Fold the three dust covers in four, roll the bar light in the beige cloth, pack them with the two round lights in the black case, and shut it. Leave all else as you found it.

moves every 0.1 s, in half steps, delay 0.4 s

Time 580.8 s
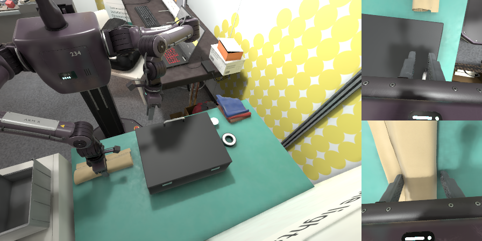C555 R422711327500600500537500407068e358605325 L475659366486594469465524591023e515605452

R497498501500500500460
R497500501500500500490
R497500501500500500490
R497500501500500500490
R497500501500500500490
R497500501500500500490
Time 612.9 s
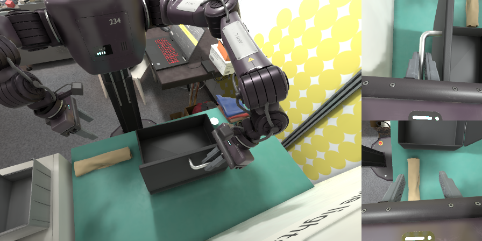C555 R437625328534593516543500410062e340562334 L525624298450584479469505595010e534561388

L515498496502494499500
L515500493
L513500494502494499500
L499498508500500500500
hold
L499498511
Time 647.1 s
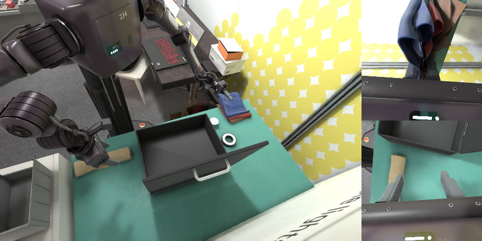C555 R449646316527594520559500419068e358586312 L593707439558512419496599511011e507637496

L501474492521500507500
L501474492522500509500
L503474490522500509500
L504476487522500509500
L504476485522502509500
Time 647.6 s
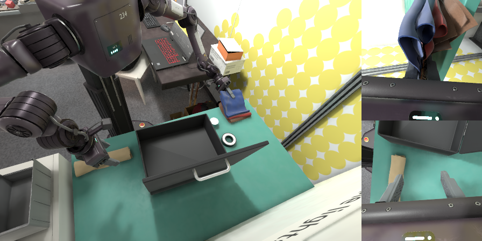C555 R449646316527594520559500419068e358586312 L593701437556530423489595529011e515618509

L504474485521502507500
L504474485521500507500
L504474483522500509500
L506474483522500509500
L506472483522500509500
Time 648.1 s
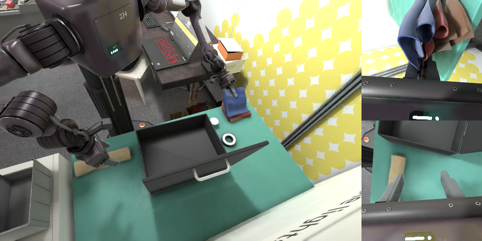C555 R449646316527594520559500419068e358586312 L595694434553550431481586548011e518604515

L503470481522502509500
L505470481521502507500
L505470479521502507500
L505468479522502509500
L505466479522502509500
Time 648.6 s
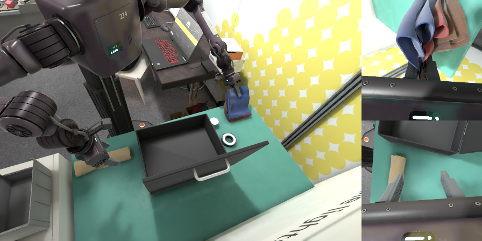C555 R449646316527594520559500419068e358586312 L596688429548567443475572564011e520598515

L505466477522502509500
L505464479521504507500
L501462480519506505500
L499458478517510504500
L497454476513516504500
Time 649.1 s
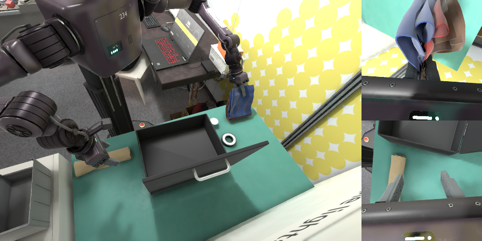C555 R449646316527594520559500419068e358586312 L598679423541580457472556578011e524597510

L494454475511518505500
L492454473512518502500
L490454473512516502500
L488456473510516503500
L486462474506520501500
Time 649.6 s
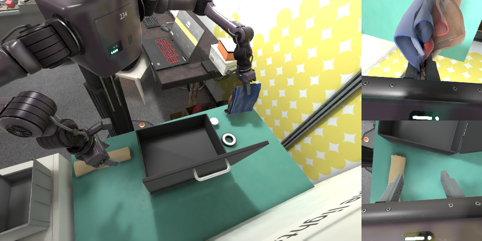C555 R449646316527594520559500419068e358586312 L599668417534588466478543588011e531596501

L486466474504522499500
L484468474502522500500
L480468473500522500500
L478470473500522500500
L476472471500524500500e508484483
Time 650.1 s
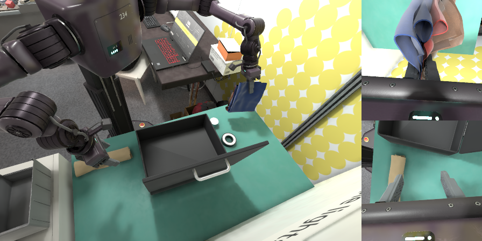C555 R449646316527594520559500419068e358586312 L596657409527591468494535594011e535593492

L472474472500524500500
L470474472500522500500
L468476472500522500500
L468480472500522500500
L473484478500518500500
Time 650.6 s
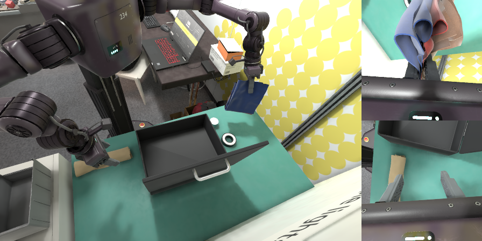C555 R449646316527594520559500419068e358586312 L591649400519591463514534593011e537590488

L480488487500514500500
L489494494
hold
hold
hold
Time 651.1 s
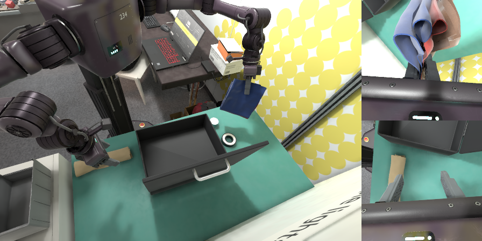C555 R449646316527594520559500419068e358587312 L583643393511591460532534588011e539588484

hold
hold
hold
hold
hold
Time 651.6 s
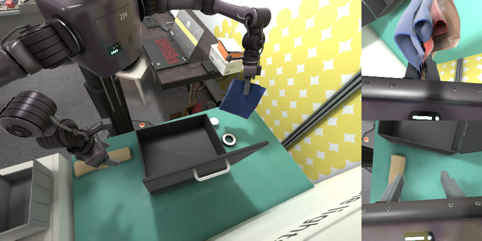C555 R449646316527594520559500419068e358587312 L582643392511591460533535588011e539588484

hold
hold
hold
hold
hold
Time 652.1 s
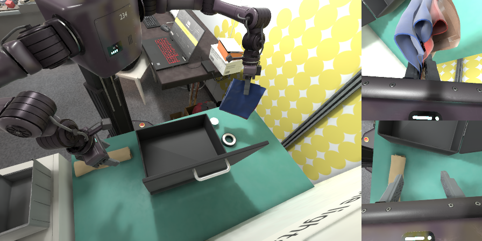C555 R449646316527594520559500419068e358587312 L582643392511591460533535588011e539588484

hold
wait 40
L491496495500506500500
L484492488500512500500e504488487
L479488481500516500500e506480483
L474486473500520498500e505476481
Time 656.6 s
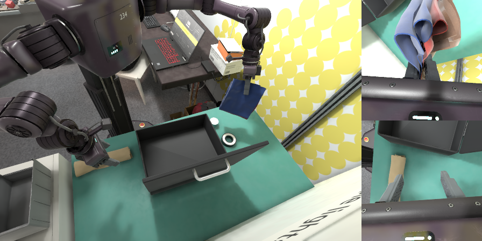C555 R449646316527594520559500419068e358587312 L582643392511591460533534588011e539588484

L469488470500522498500e509476477
Re502496498 L469488470500522500500e506476471
L471490470500524500500e506476471
L471492468500524500500e506476469
L471494470500522500500e503476465
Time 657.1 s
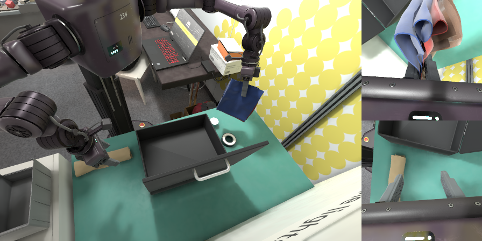C555 R449646316527594520559500419068e358587312 L577641387506591459545534583011e540584481

L469494468500522500500e503482465
L471494468500522500500
L471496468500522498500
L469498464500520498500
L468500460500520500500
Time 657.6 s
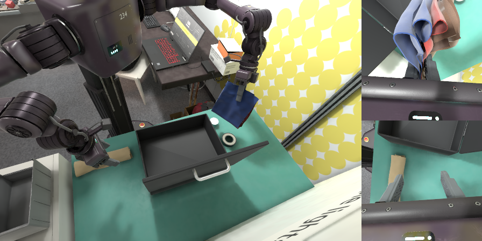C555 R449646316527594520559500419068e357586312 L569640376496591459563534570011e541577473

L468500458500518500500
L467500456500518498500
L467500456500520498500
L470502460500518498500
L472504464500518498500
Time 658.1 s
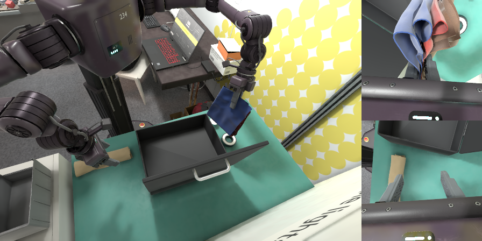C555 R449646316527594520559500419068e357586312 L561640365488591461575534557011e541576462

L477504469500518500500
L482504476500518500500
L485504482500516498500
L488508488500510498500
L491514491500506498500
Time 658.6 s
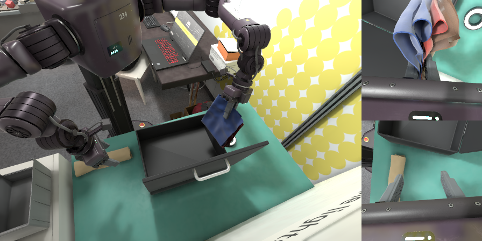C555 R449646315528594520559500419068e357586312 L553641354483592464584533544011e540575451

L493522493500504498500
L495528493500504498500
L495532495500506500500
L493534495500506500500
L495540497500504498500
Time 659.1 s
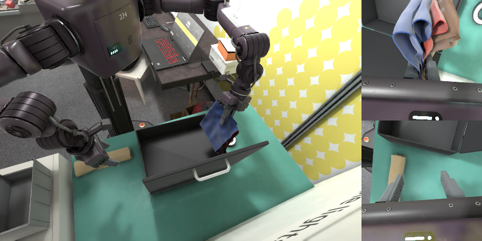C555 R449646316528594520559500419068e357586312 L550644349480592466588532535011e538575443

L496540501500504498500
L496532503
L498524502500504498500
hold
L499502504
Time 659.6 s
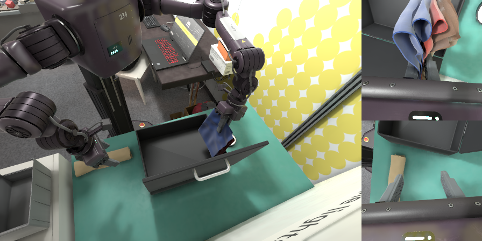C555 R449646315528594520559500419068e357586312 L549654347480592468590531532011e537579439

hold
hold
hold
hold
hold
L499496506
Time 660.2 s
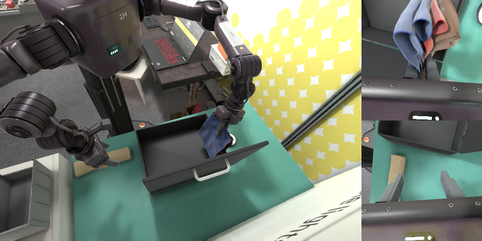C555 R449646315528594520559500419068e357586312 L549659347480593468590530530011e537582438

hold
hold
hold
hold
hold
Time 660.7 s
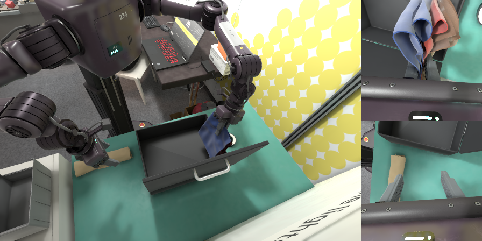C555 R449646315528594520559500419068e357586312 L549659347480593468590530530011e537582439

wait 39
L501506504500500498500
L502516502501500496500
L504524501503500492500
L504528501502500488500
L502530502502500488500
L502528502502502488500
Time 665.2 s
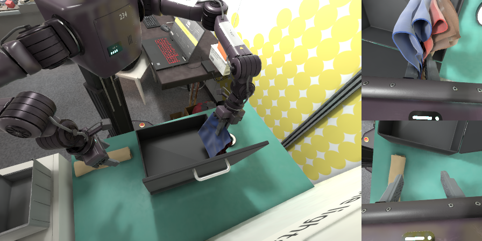C555 R449646316528594520559500419068e357586312 L549660347481593468590529531011e537582439

L503526504504502487500
L503526504504500487500
L503524504502500488500
L503522504503500490500
L500522502
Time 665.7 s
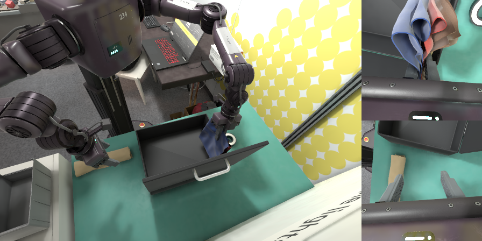C555 R449646316528594520559500419068e357586312 L551668347490595471593519531011e536585437

L496520503501500496500
L494518503501500496500
L492518501501500496500
L490518499499500496500
L490516499499500496500
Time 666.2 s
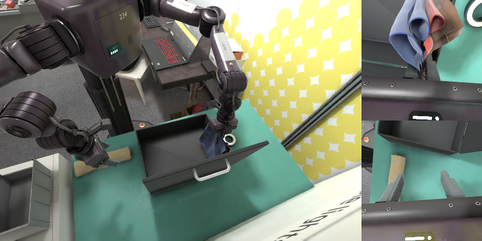C555 R449646315528594520559500419068e357586312 L551676346499597474594510532011e535587434

L490516501
L488516500502502498500
L486514498
L484510498499500496500
L482508499
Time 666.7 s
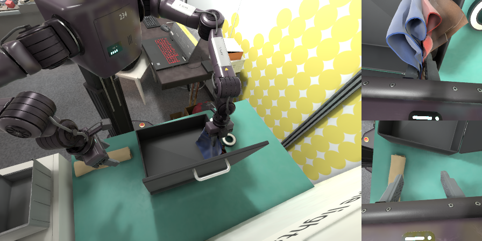C555 R449646315528594520559500419068e357586312 L549681346501597475594507532011e534590433

L479506497
L475502496
L473502496502502498500
L473502496
L473502494
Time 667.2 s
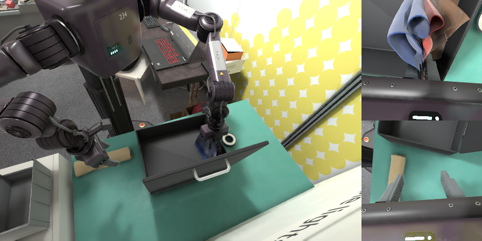C555 R449646315528594520559500419068e357586312 L545685344503597475594505532011e534592432

L475504494500500498500
L477504495
L477506497501500496500
L477506497501500494500
L479508495501500494500
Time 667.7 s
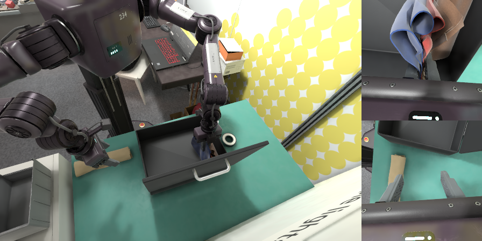C555 R449646315528594520559500419068e357586312 L538686342504597476595504532011e532593429

L479510495501500496500
L479510497501500496500
L479510497501500496500
L483508496501500496500
L488506500
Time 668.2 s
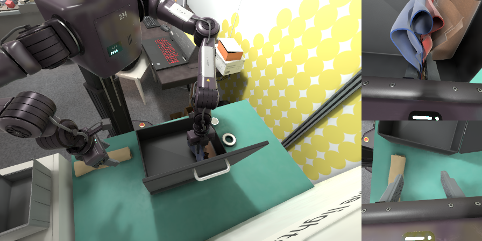C555 R449646316528594520559500419068e358586312 L532688340508597477595500532011e530594426

hold
L498498502500502498500
hold
hold
hold
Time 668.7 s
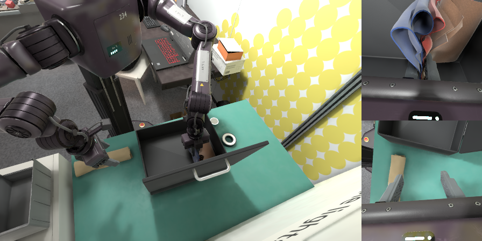C555 R449646315528594520559500419068e358586312 L527691339510597478595498532011e528596423

hold
hold
hold
hold
hold
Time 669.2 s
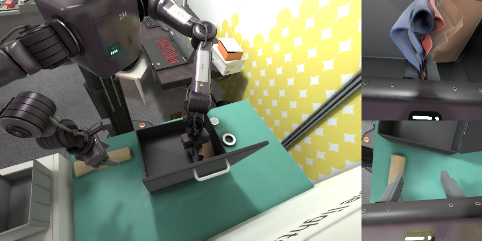C555 R449646315528594520559500419068e358586312 L527691338510597478595497532011e528596423

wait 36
L496502503
L492506501500500500500
L490510499
L488512500500500502500
L486514500
L486514500
L488514500498500500500
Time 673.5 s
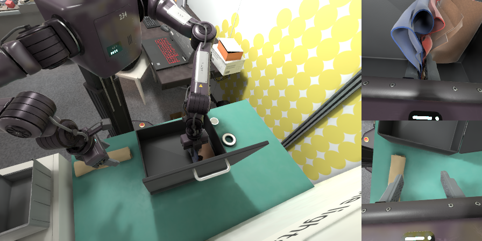C555 R449646316528594520559500419068e358586312 L526692338510597478595497532011e527596422

L488514498498500502500
L488514500
L488514500
L488514500500500498500
L488514500
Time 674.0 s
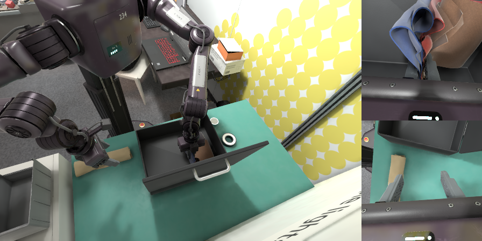C555 R449646315528594520559500419068e358586312 L523697337509597477595499532011e525599421

L490514499502500498500
L490514499501500496500
L488514500
L490514499
L492512501500502498500
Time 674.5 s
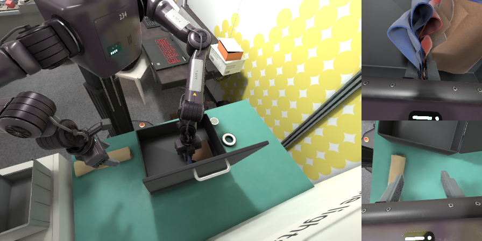C555 R449646315528594520559500419068e358586312 L520701336509597478595499532011e523602419

L494510501
L496506501500500500500
hold
hold
L499502504
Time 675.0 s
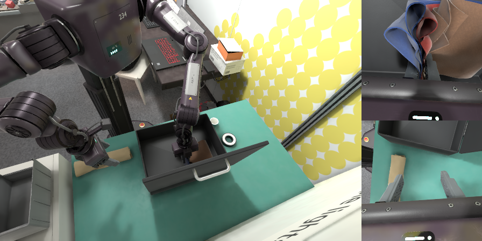C555 R449646316528594520559500419068e358586312 L518705335511597478595496532012e520604417

hold
hold
hold
hold
hold
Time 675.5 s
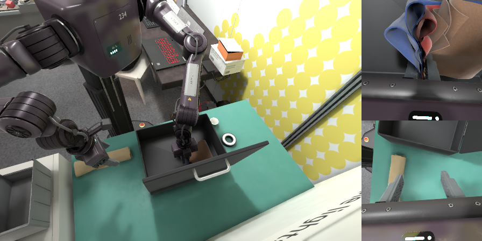C555 R449646316528594520559500419068e358586312 L518705335512597478595496532012e520604416

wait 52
L498502502502500498500
L496502503503500493500
L496502503505500489500
L496502503504500485500
L496502503506500483500
L494500503506500483500
L494500503506500483500
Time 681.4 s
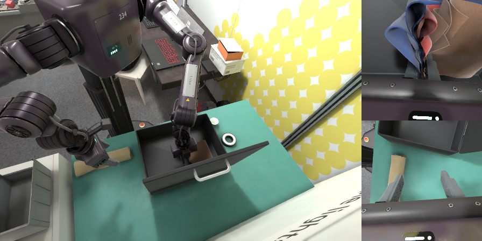C555 R449646316528594520559500419068e358586312 L517705335515597480594492532012e519604415

L496498503506500485500
L496498503504500487500
L496498503503500492500
L498498502501500496500
hold
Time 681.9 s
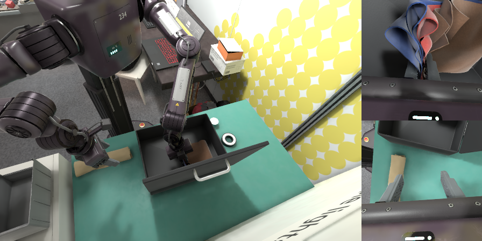C555 R449646315527594520559500419068e358586312 L516705335531594485592475531011e513604410

hold
L498498502
L498498502500502500510
L498498502500502498507
L498496502500500498537
